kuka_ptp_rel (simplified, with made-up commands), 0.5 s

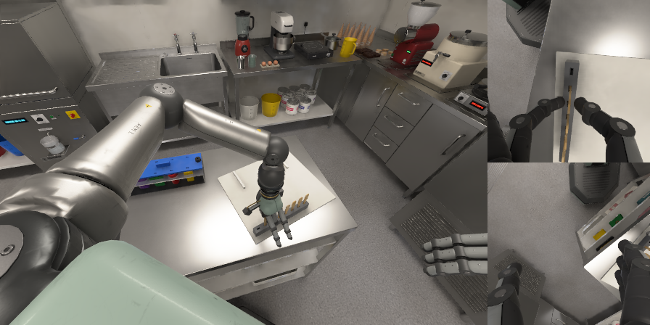R joints -17 129 29 136 -65 30 68, 378 -305 367, 0 0 -100, 0 100 0, 126, tips 0 -75 145, 23 74 147, 0 74 147, -23 74 147. L joints 88 27 -112 103 -66 -4 40, 459 100 98, -5 -5 -100, 58 81 -7, 11, tips 0 16 144, 23 -103 129, 0 -13 146, -23 -101 130. Torso joints 925. Base. Head 25 47. Camera 127 34 751, 61 29 -74, 43 -90 0

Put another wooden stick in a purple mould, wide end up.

R: PTP_REL {A1 -0.03, A2 0.05, A3 0.04, A4 -0.01, A5 0.02, A6 0.02, A7 0.05}
L: PTP_REL {A1 -0.27, A2 0.03, A3 -0.17, A4 -0.24, A5 0.26, A6 -0.19, A7 -0.28}
L: GRIP(6.5)
L: SET_thumb({thumb_x 0.0, thumb_y -4.7, thumb_z 0.3})
L: SET_index({index_x 0.0, index_y -0.5, index_z 0.2})
L: SET_middle({middle_x 0.0, middle_y 3.2, middle_z 0.9})
